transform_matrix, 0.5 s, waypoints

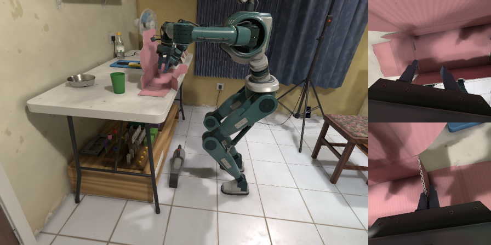R 515 -150 760, 54 0 -84, -1 -100 -1, 2. L 477 80 850, 16 0 -99, -38 -92 -7, 58. Base. Camera 202 1324 1153, 10 -88 -47, -99 -13 4
right matrix: 0.842 -0.008 0.539 0.515 -0.012 -1.000 0.004 -0.150 0.539 -0.009 -0.842 0.760; gripper: 0.002
left matrix: 0.909 -0.384 0.163 0.477 -0.390 -0.921 0.005 0.080 0.149 -0.068 -0.987 0.850; gripper: 0.058
base: 0.000 0.000 0.000

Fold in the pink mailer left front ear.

right matrix: 0.856 -0.016 0.517 0.515 -0.018 -1.000 -0.001 -0.152 0.517 -0.008 -0.856 0.750; gripper: 0.000
left matrix: 0.523 -0.831 0.188 0.413 -0.847 -0.532 0.006 0.118 0.095 -0.163 -0.982 0.851; gripper: 0.012
